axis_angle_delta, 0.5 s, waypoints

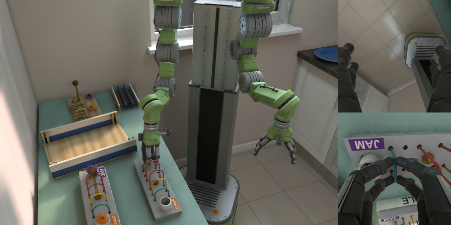R 533 -112 75, 21 2 -98, 73 66 17, 1, tips 18 -8 146, 18 9 147, -18 8 147, -18 -8 146. L 371 378 127, 0 0 -100, 0 -100 0, 126, tips 18 74 147, 18 -74 147, -18 -74 147, -18 74 147. Base. Camera 1428 335 974, -78 -31 -55, -36 93 -1

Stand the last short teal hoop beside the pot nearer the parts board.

right position: 0.0 0.0 0.0; rotation: 0.32 -0.41 0.85 0.2; gripper: 1.2; thumb: 0.0 -0.7 0.0; index: 0.0 0.5 0.0; middle: 0.0 0.7 0.0; ring: 0.0 -0.6 0.0
left position: 0.0 0.0 0.0
base: 0.0 0.0 0.0
